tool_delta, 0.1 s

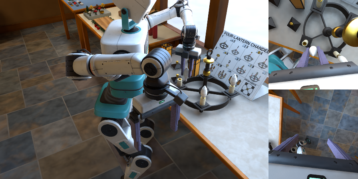R 40 557 519, 0 100 0, -85 0 -53, 128. L 261 756 1175, 0 100 0, 84 0 -54, 33. Base. Camera 1701, -3 59 81, 100 5 0

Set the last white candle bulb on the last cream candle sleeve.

R500500500 L502497500500500500468 B500500500
